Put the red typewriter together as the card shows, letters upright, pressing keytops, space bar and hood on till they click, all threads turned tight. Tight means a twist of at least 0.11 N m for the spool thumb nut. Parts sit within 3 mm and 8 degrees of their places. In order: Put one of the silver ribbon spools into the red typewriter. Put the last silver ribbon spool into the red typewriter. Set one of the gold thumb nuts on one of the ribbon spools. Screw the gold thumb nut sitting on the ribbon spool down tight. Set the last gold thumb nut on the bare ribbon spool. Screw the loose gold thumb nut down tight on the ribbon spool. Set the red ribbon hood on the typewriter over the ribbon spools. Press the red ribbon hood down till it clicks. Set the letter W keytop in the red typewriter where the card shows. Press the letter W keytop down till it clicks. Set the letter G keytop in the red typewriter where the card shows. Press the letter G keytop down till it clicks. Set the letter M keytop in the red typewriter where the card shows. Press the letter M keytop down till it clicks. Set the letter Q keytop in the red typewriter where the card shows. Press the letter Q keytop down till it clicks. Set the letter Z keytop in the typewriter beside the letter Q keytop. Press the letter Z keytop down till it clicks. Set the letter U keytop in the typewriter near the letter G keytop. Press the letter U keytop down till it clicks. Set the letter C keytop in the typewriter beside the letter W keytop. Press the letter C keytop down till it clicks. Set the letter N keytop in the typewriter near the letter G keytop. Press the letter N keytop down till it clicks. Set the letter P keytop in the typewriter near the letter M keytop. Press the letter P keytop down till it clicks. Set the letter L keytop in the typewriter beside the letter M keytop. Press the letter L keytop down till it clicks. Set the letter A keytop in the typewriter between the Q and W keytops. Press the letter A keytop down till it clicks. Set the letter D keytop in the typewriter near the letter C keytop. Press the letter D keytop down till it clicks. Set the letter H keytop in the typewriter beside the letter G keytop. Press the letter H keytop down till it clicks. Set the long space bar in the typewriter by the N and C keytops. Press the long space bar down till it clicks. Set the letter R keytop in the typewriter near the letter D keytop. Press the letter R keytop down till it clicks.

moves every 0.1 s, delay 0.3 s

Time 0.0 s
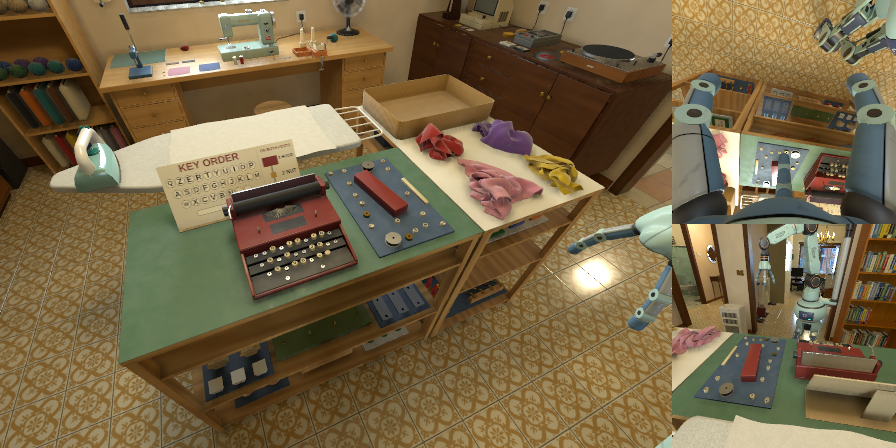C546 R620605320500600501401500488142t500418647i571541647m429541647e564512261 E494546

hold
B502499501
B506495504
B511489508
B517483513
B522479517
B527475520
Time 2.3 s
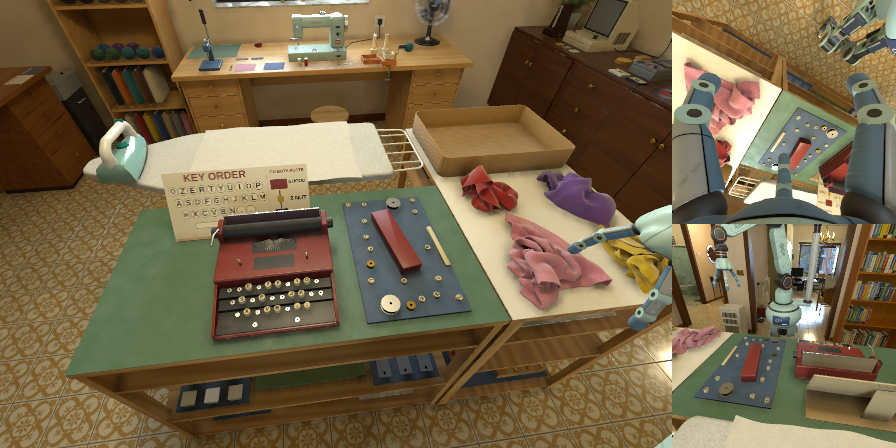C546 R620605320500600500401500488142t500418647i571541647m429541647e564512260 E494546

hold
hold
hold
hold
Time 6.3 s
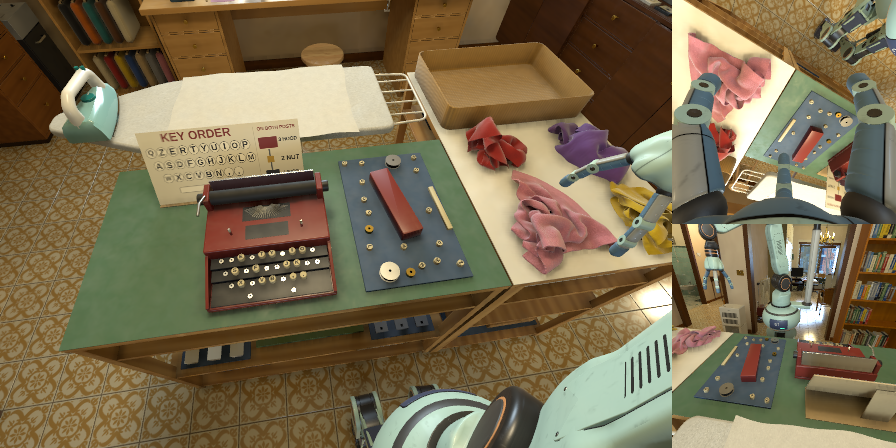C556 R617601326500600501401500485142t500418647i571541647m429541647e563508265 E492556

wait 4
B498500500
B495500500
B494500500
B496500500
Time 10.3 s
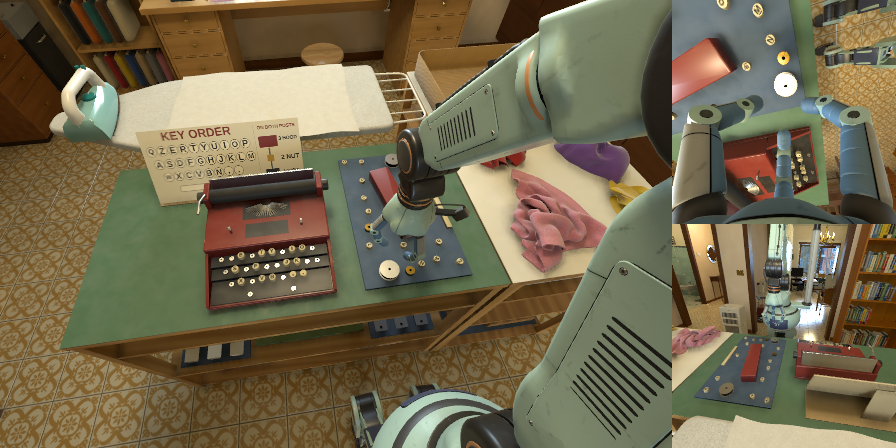C556 R532643329501600499446500416054t500464646i530517646m470517646e544514280 E492556

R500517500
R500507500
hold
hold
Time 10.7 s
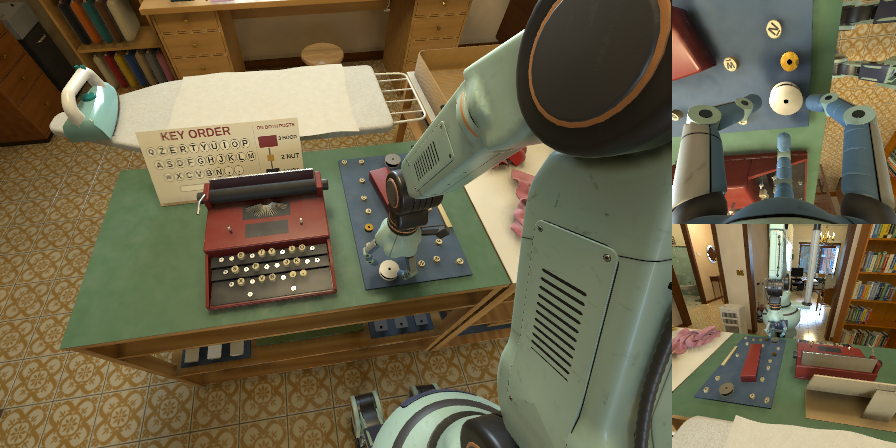C556 R532659329500600499456500410057t500463646i532518646m468518646e541520291 E492556

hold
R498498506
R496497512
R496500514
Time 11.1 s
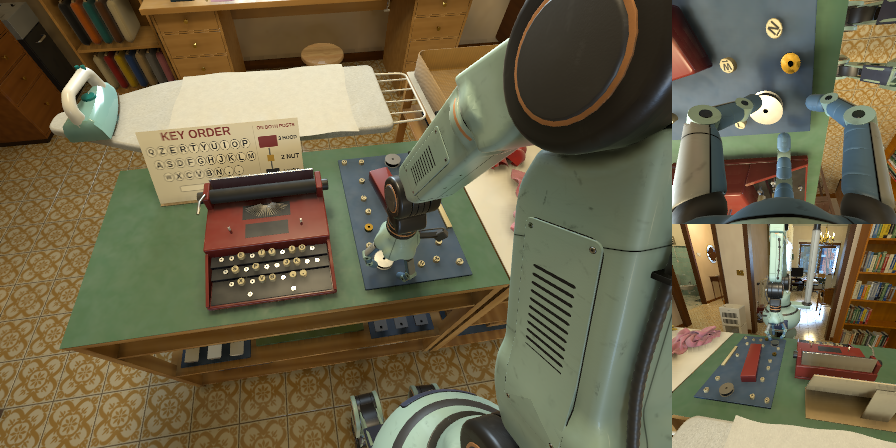C556 R532660330500600500456500410057t500463646i532518646m468518646e541520291 E492556

R496503514
R497503509
hold
hold
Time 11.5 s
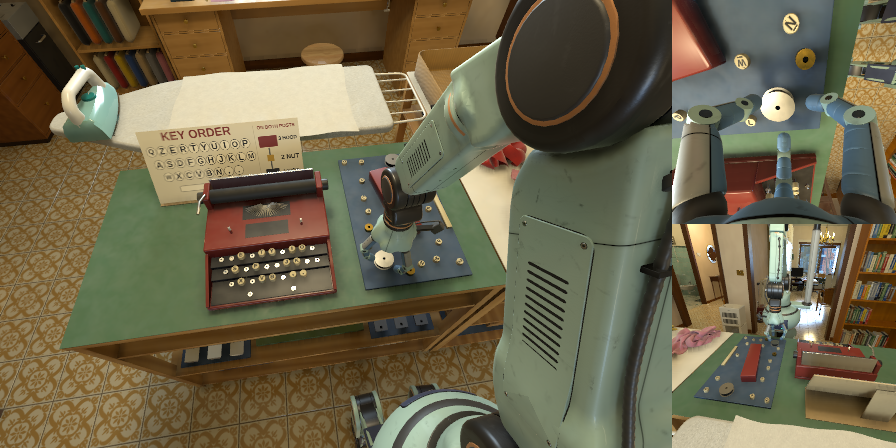C556 R530660335500600500456500410057t500463646i532518646m468518646e541522293 E492556

hold
R501506500
R501512500
R501514500
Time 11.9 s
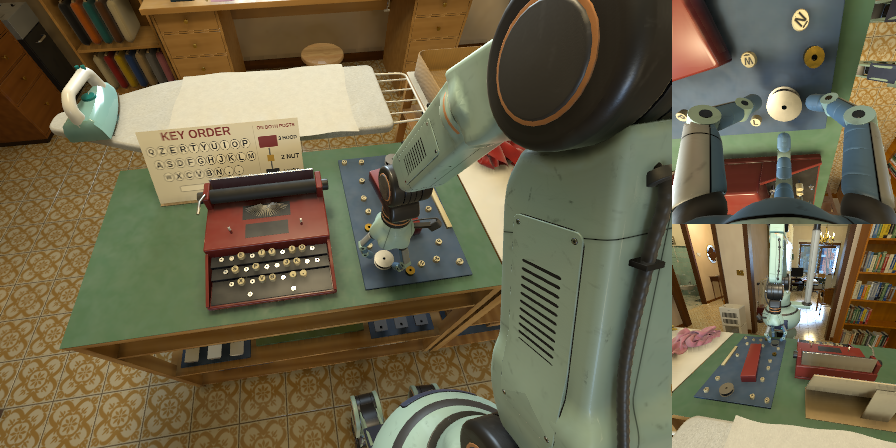C556 R530660336500600500456500410057t500463646i532518646m468518646e540523294 E492556

R501512500
R501509500
R501507500
R501504500501500501500
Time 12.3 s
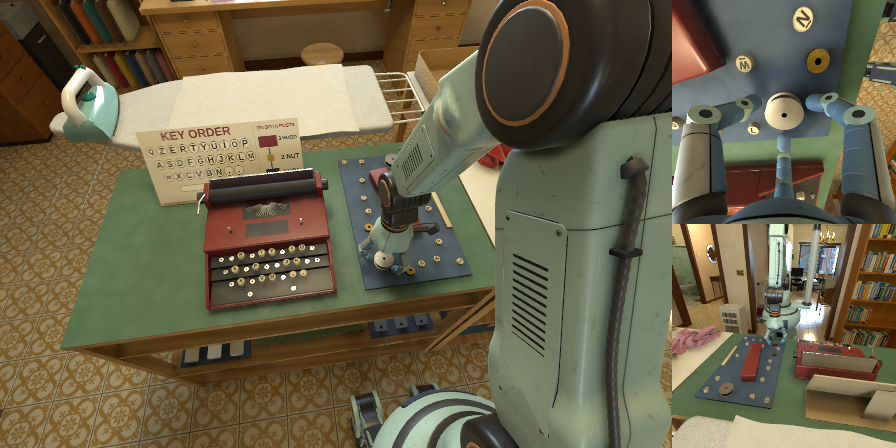C556 R530665336500600500456500410057t500463646i532518646m468518646e540526298 E492556

hold
R500501500500500500500
hold
Rt500504501i497498501m503498501
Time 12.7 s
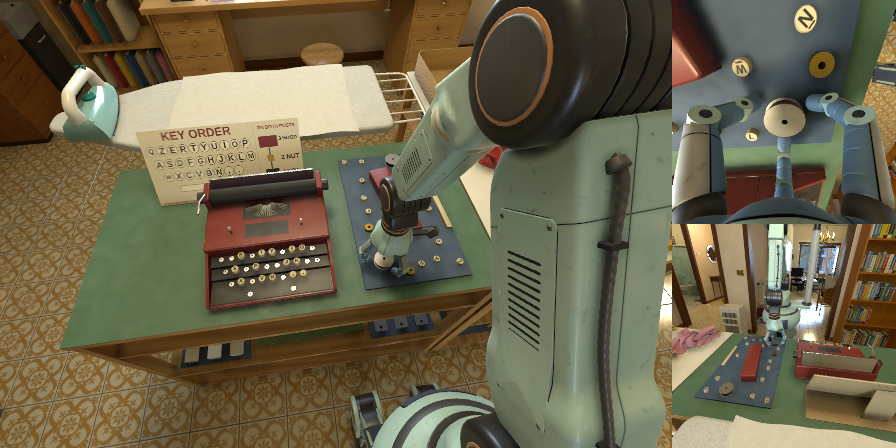C556 R530667336499600501456500410057t500463646i531518646m468518646e540527299 E492556

R500500500t500504500
R500499500500499500500t500505500m504498500
R500500500500500500500t500506500i495497500m505497500
Ri495497500m505497500
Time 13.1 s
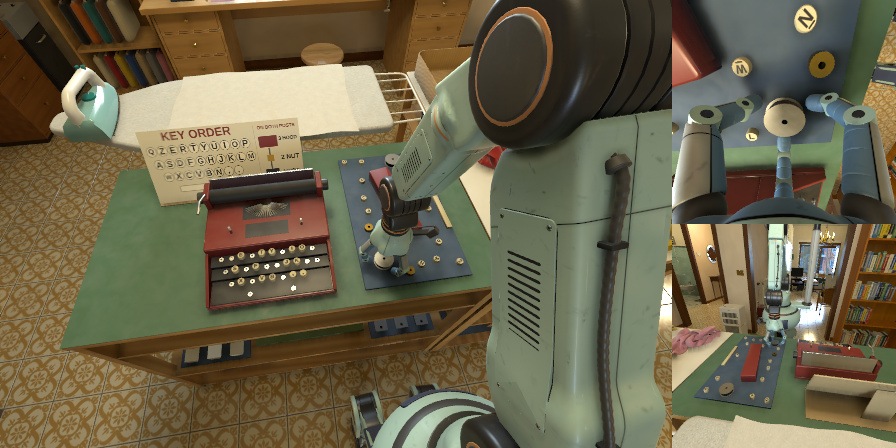C556 R530667336500600500456500410054t500466647i530518647m469518647e540527299 E492556

Rt500505500i495497500m504497500
Rt500501500i499499500m501499500
Rt500504498i495497498m505497498
Rt500507497i491495496m510495496
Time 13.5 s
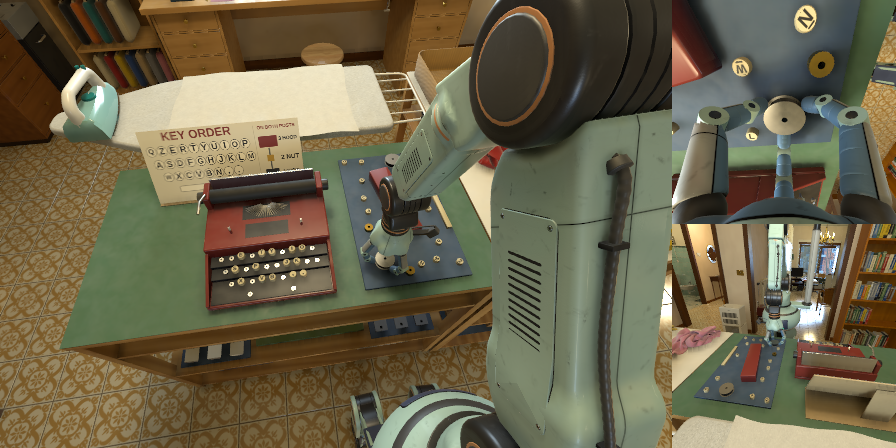C556 R530667336500600500456500410044t500471647i526515647m474515647e540527299 E492556

Rt500510496i488493495m512493495
Rt500509497
R500499500t500508497i490494496m510494496
R500496500t500506498i491495497m509495497
R500491500i492496497m508496497
R499482500t500505499i493496498m507496498
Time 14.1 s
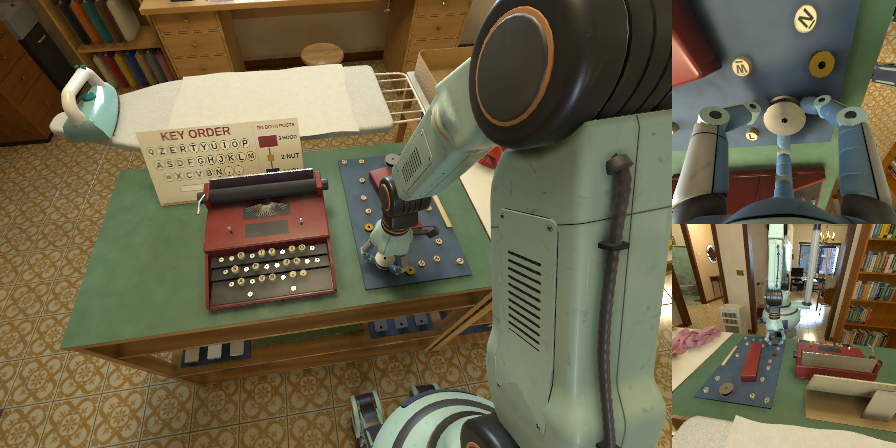C556 R530667336500600500456500410041t500472646i525515646m475515646e540527299 E492556

R497474500500501500500
R491466501500503500500i494497498m507497498
R484462503500504500500t500505499
R474465504500503500500m506497498
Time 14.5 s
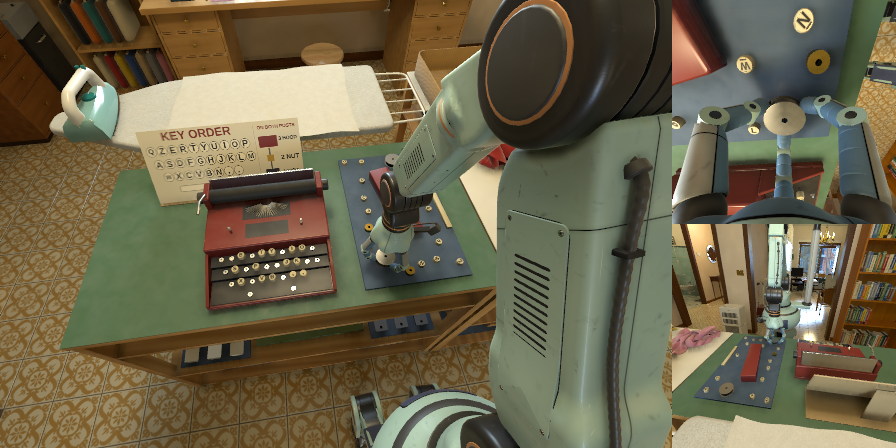C556 R530661336500600500456500410042t500472646i526515646m474515646e541522293 E492556

R465470504499503500500
R459479506499503500500t500504498
R455486507500504500500
R453492507500504500500
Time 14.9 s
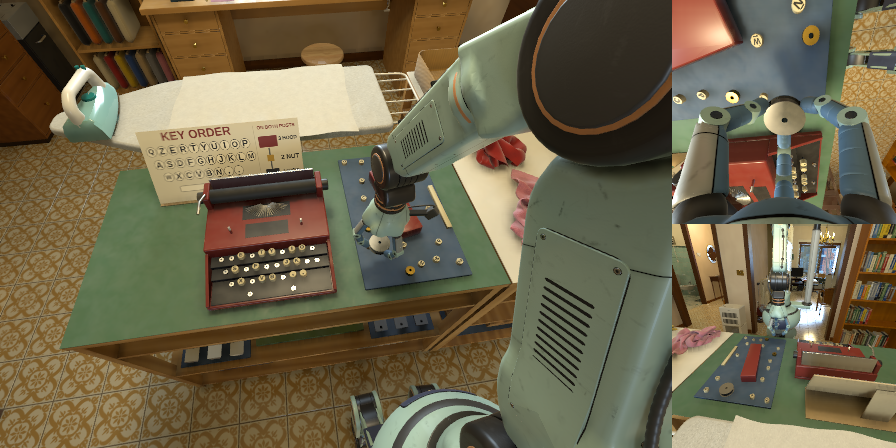C556 R521646337500600501452501412042t500472647i526515647m474515646e539516284 E492556

R452496506500503500500t500504499
R452499506500503501500
R453500506500503501500
R453500506500504501500
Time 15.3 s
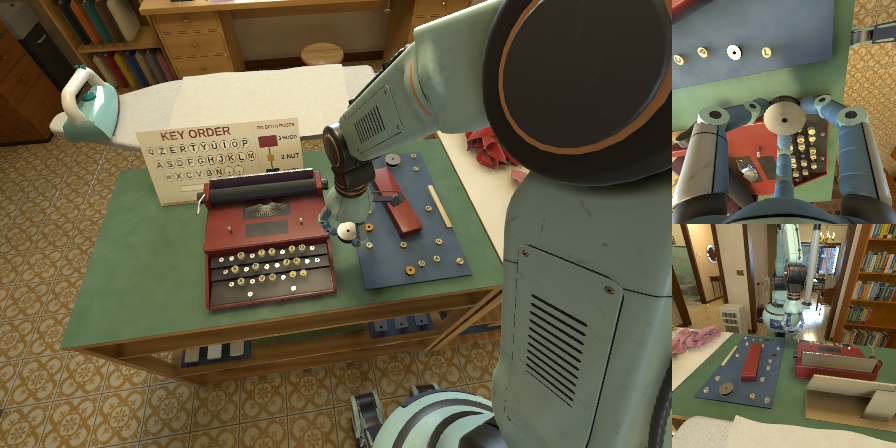C556 R501640339501600500447500415042t500472646i526515646m474515647e531519285 E492556

R453501506500504501500
R453501506500503501500
R452500506500503500500
R451500507500503500500
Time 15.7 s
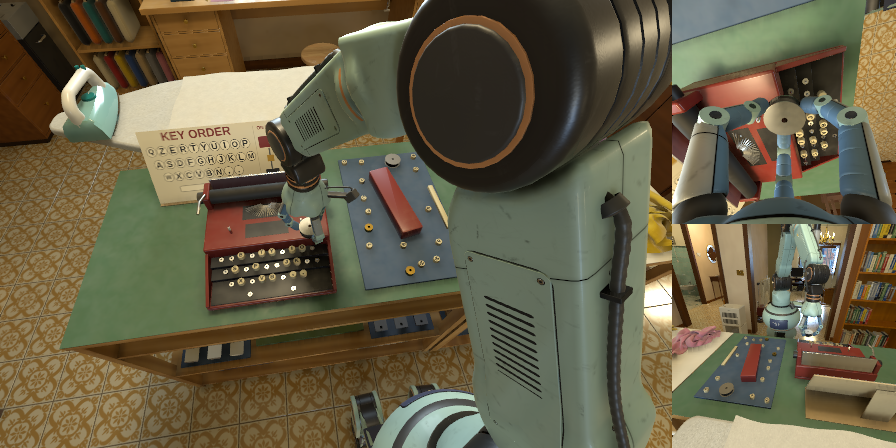C556 R480640342500600500442500418042t500472646i526515646m474515647e521525289 E492556

R453500507500503501500
R454500506501504501500
R456501505501504501500
R462501505
